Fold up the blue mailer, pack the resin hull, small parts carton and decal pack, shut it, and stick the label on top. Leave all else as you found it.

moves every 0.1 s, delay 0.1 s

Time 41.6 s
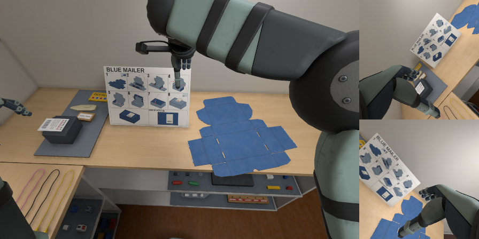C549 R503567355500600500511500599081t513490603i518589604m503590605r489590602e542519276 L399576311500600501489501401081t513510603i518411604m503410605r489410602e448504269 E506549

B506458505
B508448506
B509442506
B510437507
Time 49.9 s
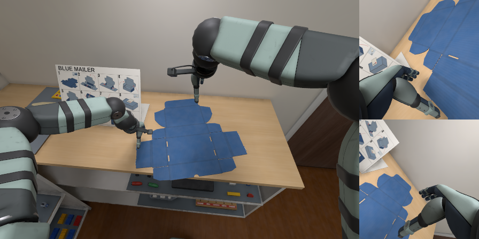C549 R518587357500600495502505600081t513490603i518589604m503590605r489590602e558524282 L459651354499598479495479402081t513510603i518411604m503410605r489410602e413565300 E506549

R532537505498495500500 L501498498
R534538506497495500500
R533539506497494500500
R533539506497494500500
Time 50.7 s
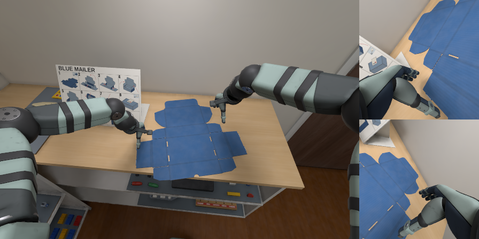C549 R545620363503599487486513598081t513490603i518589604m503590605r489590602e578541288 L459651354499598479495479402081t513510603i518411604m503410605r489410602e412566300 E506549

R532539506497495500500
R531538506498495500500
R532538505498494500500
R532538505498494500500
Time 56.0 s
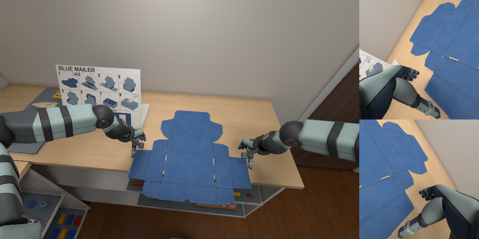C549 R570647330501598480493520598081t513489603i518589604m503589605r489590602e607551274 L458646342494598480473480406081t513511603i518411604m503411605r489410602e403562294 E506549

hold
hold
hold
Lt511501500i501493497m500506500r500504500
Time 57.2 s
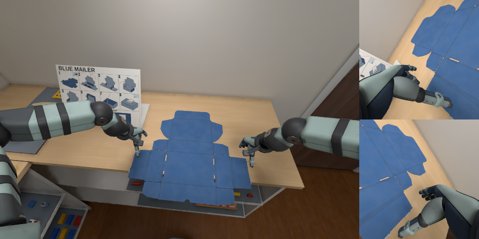C549 R570645330501598480493520598081t513489603i518589604m503589605r489590602e607549273 L458644342494598480473479406081t543512599i520396596m503437605r487437603e403561294 E506549

Lt511499495i501490492m500512495r502513496
Lt511499495i501493494m500512494r502512495
Lt511498494m500511493r501512494
R497500498 L499500500500501500500t509498495m500510493r501511493
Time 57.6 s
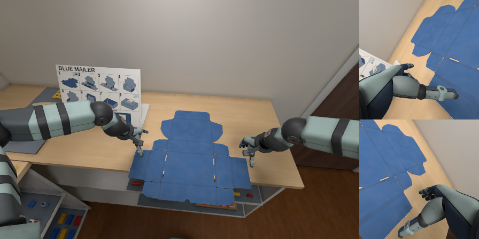C549 R570645330501598480493520598081t513489603i518589604m503589605r489590602e607549274 L458644342494598480473479406079t558510593i521385588m504453599r490453599e403561294 E506549

R479503495502498500500 L497502503500505498500t511497493m500510492r501511493
R460506492504495500500 L493504505501510495500t511497493m501509492r502510492e489510492
R450508491505494501500 L490505507502513494500t510497493m501508491r501509492e487511490
R447508490505494501500 L489506507502514494500t509497492m500508491r501508491e488512491
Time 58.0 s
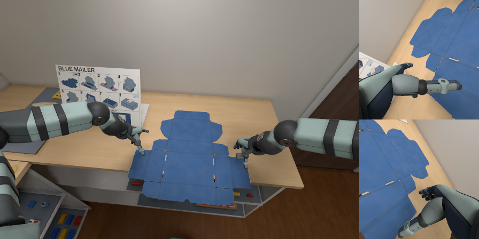C549 R561647328501598482490518598081t513489603i518589604m503589605r489590602e603550277 L457645344496598481465480408070t571508585i522384587m504466589r491467590e400562292 E506549

R448508490505494501500 L490506507502514494500t510496490m500507490r501508491e491509493
R450509490505494501500 L491506507502514494500t509496491m500506490r501507490
R452509490504494501500 L492506507502513494500t506497494m500505491r501506490
R451508490505494502500e465513520 L492505507501513494500t505497494m500502492r501504492
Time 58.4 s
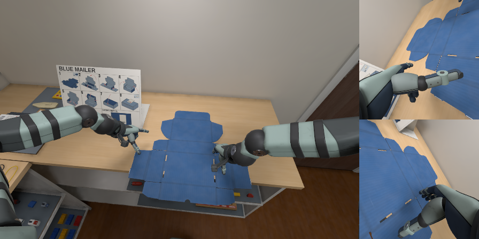C549 R540651325502599490481511598081t513489603i518589604m503589605r489590602e591553287 L454648347500599484446486417061t583503574i522384587m505475577r493477579e397567289 E506549

R450508490505494502500e464515518 L491505507501513495500t506497492m500501494r500502494
R450509489505494501500e459515517 L492505507502514495500t506497492m500499496r500500495
R452508490505495501500e458514514 L492505507502514494500t505498494m500499496r500499496
R455510490505495501500 L492505507501513494500t505497492m500498496r500499496
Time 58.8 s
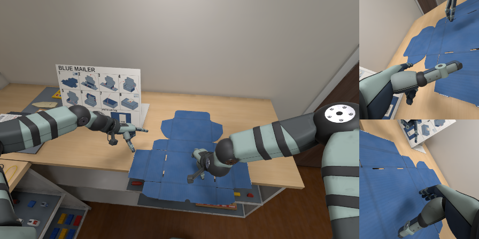C549 R519654322501600497473503596081t513489603i518589604m503589605r489590602e575557295 L450650351505599485429493429056t591499566i522384587m505477569r493481569e397569288 E506549

R470517493503496501500 L492505507501513495500t506495489m500498496r500499496
R484523496502498501500 L493506507502513495500t506494488m500498496r500499496
R495522498503499501500 L494506507502513495500t505495490m500498497r500499496
R500516498504500500500 L495507506501512495500t504495491m500498497r500498496
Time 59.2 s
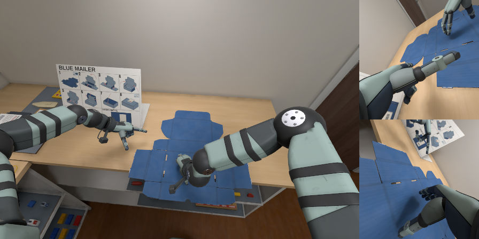C549 R505661319500600501467499595081t513489603i518589604m503589605r489590602e563564298 L447653354510598485417501445053t597494554i522384587m505474563r493479564e400571291 E506549

R501509497508500499500 L496510505501510496500t503495491m500498497r500498496
R501504497511500499500 L498515503501507497500t503494488m500498497r500498497
R500502496513500499500 L502518501501504498500t503495489m500498497r500498497
R501502496514500499500 L505521499500502499500m500498497r500498497
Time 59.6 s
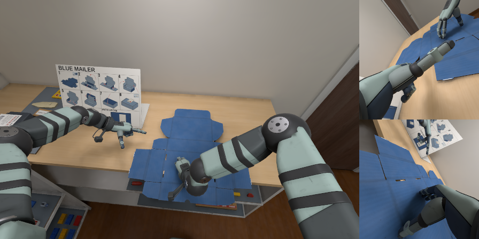C549 R504666319500599512467489594081t512489603i518589604m503589605r489590602e559569299 L445658357514598485410507458047t602488542i522384587m505472559r493477559e405576296 E506549

R501503496514500498500 L507523499500501500500m500497497r499498497
R501503497513500498500 L507522498t500499499m500497497r499498497
R501502498509500499500t501502501m500500501 L505514499m500497498r499498497
Lm500498498r500498497
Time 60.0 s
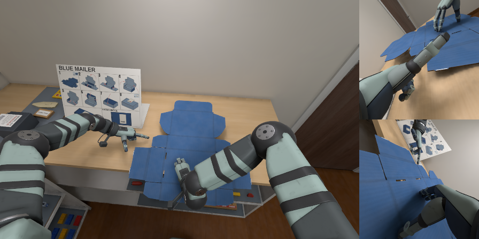C549 R504666319503595531466472590081t512488603i518589604m503590605r489590602e555577299 L447668357515598484409508460046t604485535i522384587m505468556r492475555e410583298 E506549

Rm501500501 Lr500497497
Rt501503501
Lr500497498
Lr500497498
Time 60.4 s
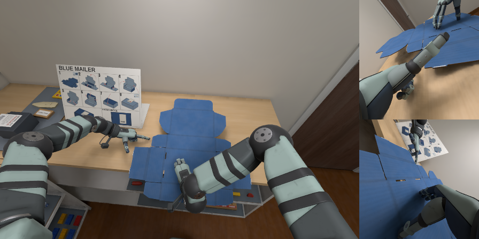C549 R504666319503594534466469589081t512488603i518589604m503589606r489590602e555578299 L448669358515598484409508460047t603484535i522384587m505466554r492471551e411584299 E506549

hold
Rt501504501 L500499500
Rm501501500
hold
Rt502505502
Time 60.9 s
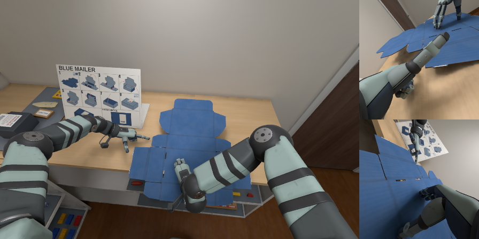C549 R504666319503594534466469589081t512488603i518589604m503590606r489590602e555578299 L447669358515598485409508460047t603484535i522384587m505466554r492468550e411584299 E506549

hold
L508500499501500498500
Rm500500499 L520503498501500494500
Rt501505501 L528505497501500492500
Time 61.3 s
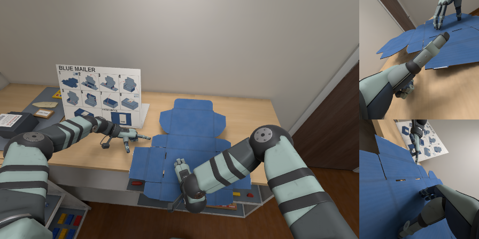C549 R504666319503594534466469589081t513489603i518589604m504590606r489590602e555578299 L450669358517597485409510460047t603484535i522384587m505466554r492468550e411584299 E506549

L531506496502500491500
L532505496502500491500
R501502499 L531504497502500492500
Rt501506502m500499501 L527503497501500494500
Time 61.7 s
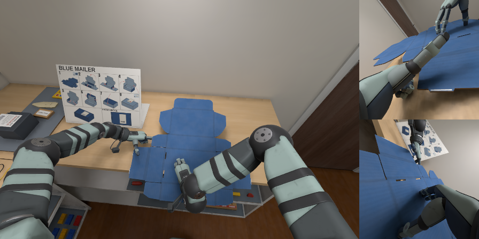C549 R504666319503594534466469589081t513489603i518589604m503590604r489590602e555578299 L463671356530595487411522460047t603484535i522384587m505466554r492468550e412590298 E506549

L524501497
L522500497
Rt502506501 L521499498i500500499
R501502501496500501500 L517499498
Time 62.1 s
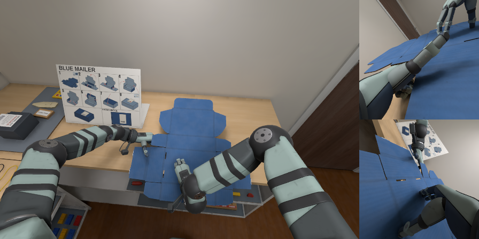C549 R504666319503594534466469589081t512490603i518589604m503591605r489590602e555579299 L473672356533593487412526460047t603484535i522384587m505466554r492468550e415593299 E506549

R501503503488500501500t502507501m501498501e502479501
R501503504483500500500t502507502 L503499499500499499500
R501504504481501500500m501497502 L501498498499498497500i500500501
R501505503480501500500t501503501m501497502 L502495498499498495500i501502503
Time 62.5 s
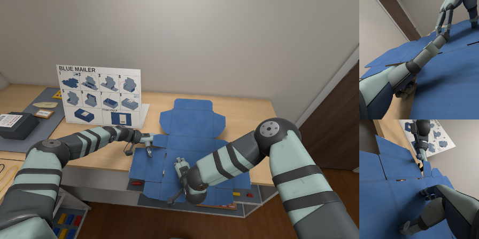C549 R504666320502598519467483593081t514494604i518589604m503591604r489590602e556573300 L476673355534593487413526459046t603484535i520385587m505466554r492468550e416593300 E506549

R502505503479500500500t501501499 L503494498499499495500i503502502r499500499
R502506501482499499500t500498499 L505490494499500493500i508496496
Rt499495499 L504484487499503490500i511491491
R502508496493500499500t498495500m501500503 L503481480497504489500i511490491e484503488
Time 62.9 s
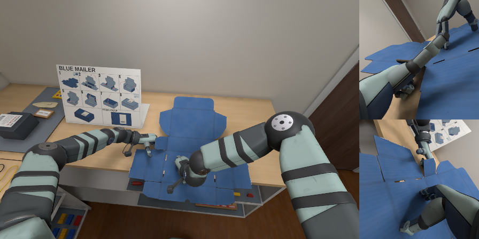C549 R504665321501600498467502594081t514494604i518589604m503588604r489590602e560567299 L476671353542590485416532456043t603484535i518392594m505466554r491468549e414595297 E506549

Rm501501503 L503482475494503492500i511490490e483500489
Rt499498500 L503486471491501496500i511491490
Rm501501502 L502488470489500499500i510491489r501500501
Rm501501502 L500493476491501501500i507494492
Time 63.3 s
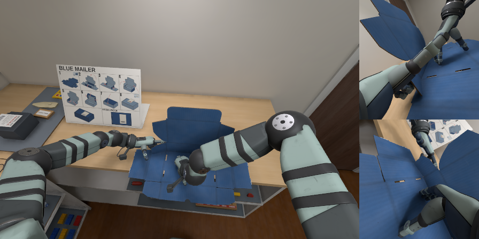C549 R504665321501600497468503595081t513490603i518589604m503589606r489590602e560567299 L477665343549584475418534453049t603484535i525380583m505466554r491468549e407594293 E506549

L500497487i502500500
Rm500504501 L503501502503502500500i501502502
Rm500506500 L505505521511502499500
Rm500507500 L504511532515502501500
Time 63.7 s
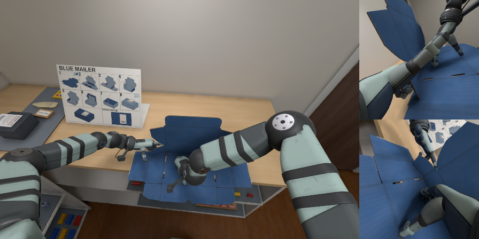C549 R504665321501600497467503595081t512489603i518589604m504586606r489590602e560567300 L476664342548583473418532453049t603484535i525379581m505466554r492468550e405592292 E506549

Rm500507500 L500516532513501504500
L490515525512500508500
Rm499507500 L475510514512500510500
Rm499508500 L463505507513500510500i501500500
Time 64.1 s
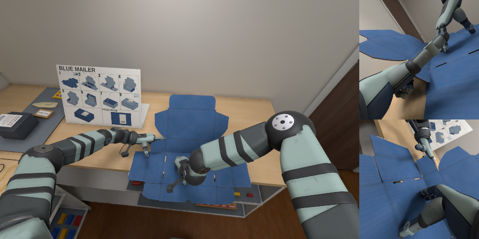C549 R503665321501600497467503594081t512489603i518589604m505587606r489590602e560567300 L474670354542590488415535460049t603484535i526379581m505466554r492468550e412595297 E506549

Rm498509500 L458503504513500510500
L467501503510500508500
Rm499509499 L484501501505500505500i501500500
Rm499509499
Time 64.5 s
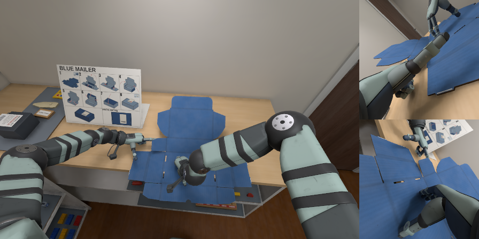C549 R504665321501600497467503594081t512489603i518589604m503588606r489590602e560567300 L459671357531595504411530465049t603484535i527379581m505466554r492468550e406591294 E506549

Rm499510499
L501500501
L499502499500499500500
Rm499511499 L496506496499497502500
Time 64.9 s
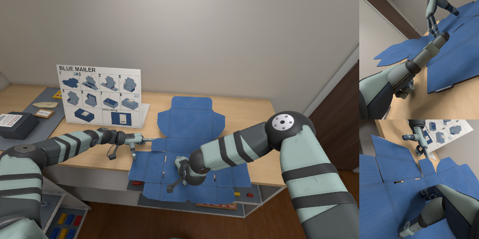C549 R504665321501600497467503594081t512489603i518589604m504588605r489590602e560567300 L458671357530595504411530465049t603484535i528379581m505466554r492468550e405590294 E506549

L496505494498497502500
L499500494498498501500
Rm499512499 L502493492495497500500
L505487485490494499500e487492491
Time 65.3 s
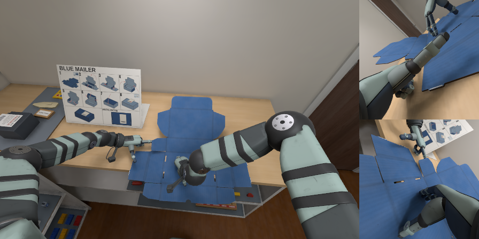C549 R504665321501600497467503594081t512489603i518589604m504588605r489590602e560567300 L457672354528596503412527461049t603484535i528379581m505466554r492468550e404590293 E506549

L506485481487492498500
Rm498512499 L506486480486492498500
Rm498512499 L508487482486492498500
Rm498513499 L511488483486492498500i501500499
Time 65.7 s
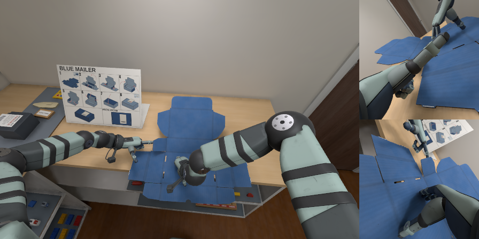C549 R504665321501600497467503594081t512489603i518589604m503589605r489590602e560567300 L459666346531594488418520447049t603484535i527379581m505466554r492468550e398586289 E506549

L513487483486492499500
Rm499513499 L514487484486492499500i502500499
L519487487488493502500
Rm499513498 L526487491492496506500
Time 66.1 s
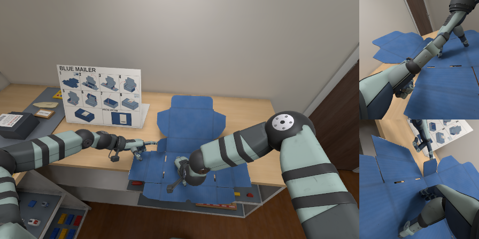C549 R504665321501600497467503594081t512489603i518589604m503589606r489590602e560567300 L464661338535590474426509434049t603484535i527380581m505466554r492468550e395583287 E506549

L533489496496497509500
Rm500510498 L536495501497495510500
Rm500506499 L528499503497494508500
Rm500505499 L514501502
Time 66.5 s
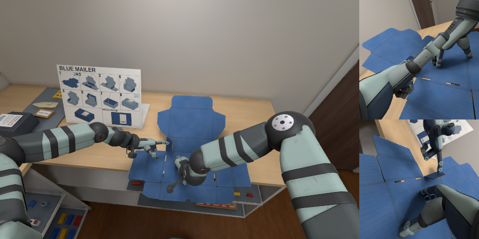C549 R504665321501600497467503594081t512489603i518589604m503596605r489590602e560567300 L477657336525592469430495428049t603484535i528380581m505466554r492468550e400580292 E506549

Rm499503499 L492502500501501498500
Rm499502500 L469503499503506492500e480507480
Rm499500501 L456502495506507488500i501500500
Rm499499501 L454500488510505488500
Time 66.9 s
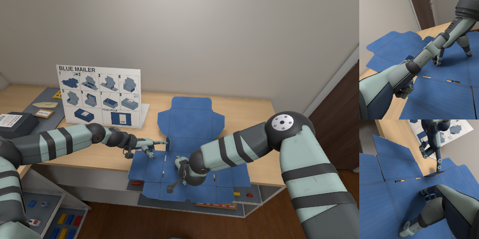C549 R504665320501600497467503594081t512489603i518589604m503596604r489590602e560567300 L471658336529591470428501431049t603484535i529380580m505466554r492468550e398580290 E506549

Rm499499501 L461496480513502490500
Rm500498502 L470494471514500492500
Rm500498502 L483496463514499493500
Rm500497502 L498502458512499494500
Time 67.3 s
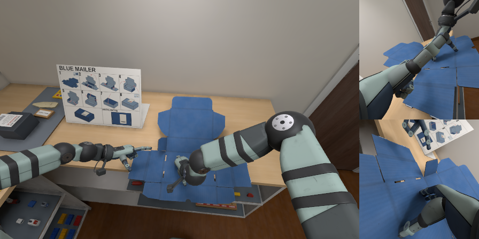C549 R504665321501600497467503594081t512489603i518589604m503594604r489590602e560567300 L456656327541590487428524435049t603484535i530380580m505466554r492468550e385580273 E506549

R504503499496499499500m500496502 L509507453510498495500
R504495499496498499500m500495503 L515510451509498496500
R506492501497494499500m500493503 L516511451509498496500
R508492503498489500500m500495501 L517511450509498495500
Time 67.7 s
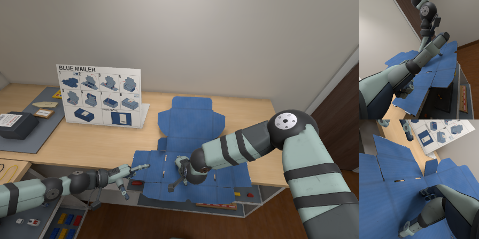C549 R505664320502600495465505594081t512489603i518589604m503591606r489590602e561566299 L460660307548588501432538438049t603484535i530380580m505466554r492468550e380580259 E506549

R510495504500484501500m500499499 L517510450509497495500
R511497505500482501500 L518511451509498496500
R510498506501481501500 L519516457509498496500e509530506
R510499507501481501500 L522521467508498496500
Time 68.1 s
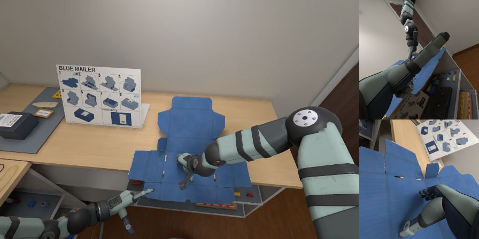C549 R508662323503600495444505583081t512489603i518589604m503589606r489590602e569562298 L467664287553583514436550441049t603484535i530380580m505466554r492468550e380586257 E506549

R510500507501481502500 L526527478507498496500
R511499507501481502500 L530532487506498496500
R511499506501482501500 L533535494505498496500
R511499506501482501500 L535537498505499496500
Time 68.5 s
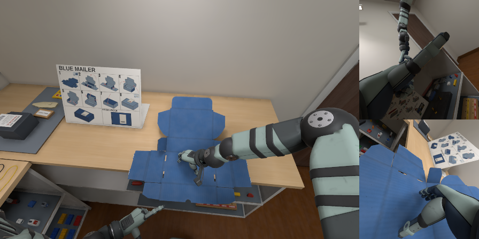C549 R512662326502600497424503564081t512489603i518589604m503589606r489590602e576561296 L479677279558578523442560445049t603484535i530380580m505466554r492468550e389605261 E506549

R510499506501481501500 L527530499504499497500
R511499506501481501500 L514515500
R510499505501482501500
R510500505501483501500
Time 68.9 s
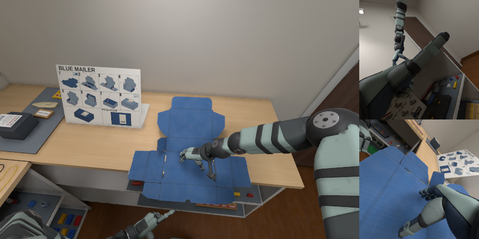C549 R516662329501600499409501541081t512489603i518589604m503589606r489590602e578561295 L487686279561575527445564447049t603484535i530380580m505466554r492468550e400620262 E506549

R507503504500486501500
R505507502500491501500
R502510501
R501512499
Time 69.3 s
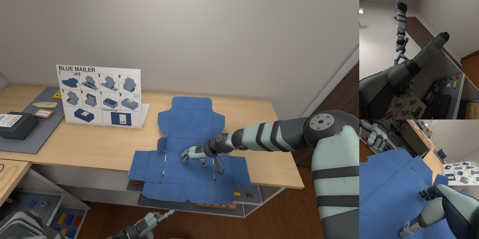C549 R519664330500600500403500524081t512489603i518589604m503589606r489590602e578563295 L487686279560575527445564446049t603484535i530380580m505466554r492468550e400620262 E506549

R500510498500500500500
R501507498m500501500
Re499507501
hold
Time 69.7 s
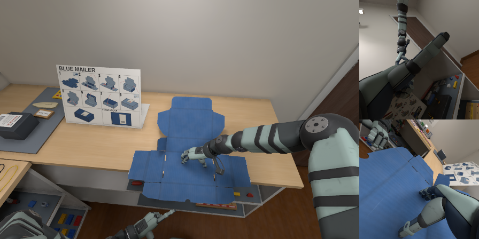C549 R519666331498600501403498524081t512489603i518589604m503589605r489590602e578565296 L487686280560575527445564447049t603484535i530380580m505466554r492468550e400620263 E506549

Rm500502501
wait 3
Rt501501500m500503501 L499501500
hold
hold
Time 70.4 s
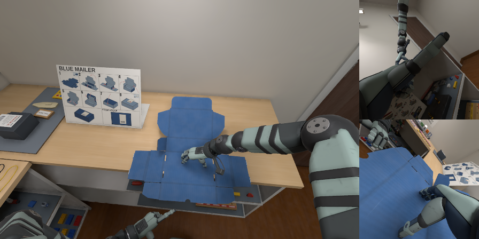C549 R519666331498600501403498524081t513489603i518589604m504589605r489590602e578566296 L487687280560575527445564447049t603484535i530380580m505466554r492468550e400620263 E506549

R501506498
Rm499503501
hold
Rt500501500m499503501
hold
Rm499504500
Rt500501500
Rt500502500
hold
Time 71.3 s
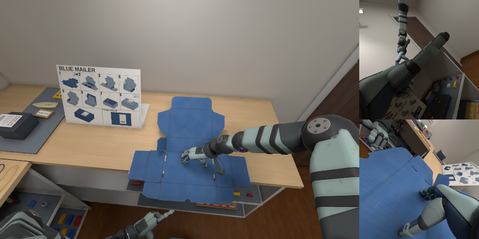C549 R519666331497600501403497524081t513491603i518589604m504590605r489590602e579566296 L487687280560575527445564447049t603484535i530380580m505466554r492468550e400621263 E506549

Rt500503501
Rt500504501
Rt501505501
hold
Rt500503501
hold
hold
Rm499503500
hold
Rt500502500
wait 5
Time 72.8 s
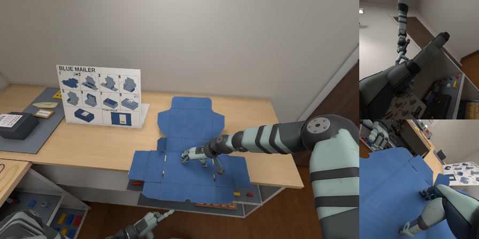C549 R519666331498600501403498524081t513492603i518589604m503590605r489590602e578566296 L487687280560575527445564447049t603484535i530380580m505466554r492468550e400621263 E506549

Rt501501500
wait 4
Li496500501
Li493503505
Li493504505
Li496504504
Li498502502
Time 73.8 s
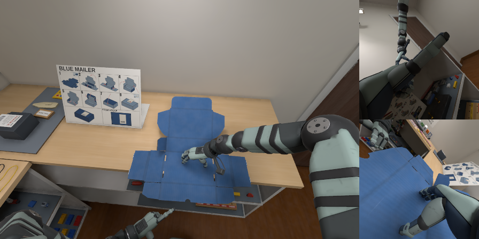C549 R519666331498600501403498524081t513492603i518589604m503590605r489590602e578566296 L487687280560575527445564447047t603484535i523383585m505466554r492468550e400621263 E506549

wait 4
Rm498502500
Rm498502501
hold
L499500501
L498500503
L505500510e501500502
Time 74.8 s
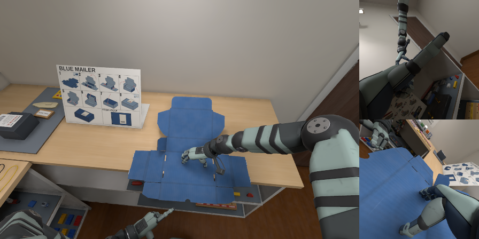C549 R519666331498600501403498524081t513492603i518589604m503589605r489590602e579566296 L487687280560575527445564447047t603484535i522384586m505466554r492468550e400620263 E506549

Rm499503500 L513500516
L518500518
Rt500501500 L518499518
L514492510493500498500
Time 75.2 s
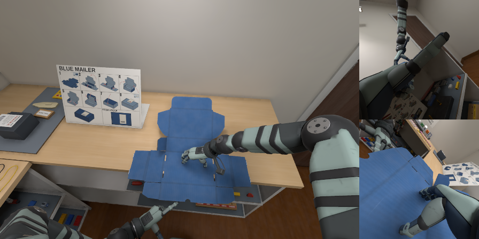C549 R519666331498600501403498524081t513493603i518589604m503589605r489590602e579566296 L492687287560575527445564447047t603484535i522384586m505466554r492468550e402621265 E506549

L506485500486500496500
Rm499503500 L502481494482500495500
L502480494481500495500
L503480495481499495500
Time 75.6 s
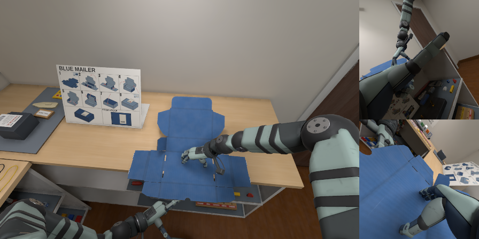C549 R519666331498600501403498524081t513493603i518589604m503590605r489590602e578566296 L495681286564576512448555435046t603484535i521386588m505466554r492468550e401617269 E506549

L503480497481498495500i500497498
L503481499481498495500i501496496e489485502
L503481501482498496500i502494494
Rm501502501 L503481501482498496500i502492491
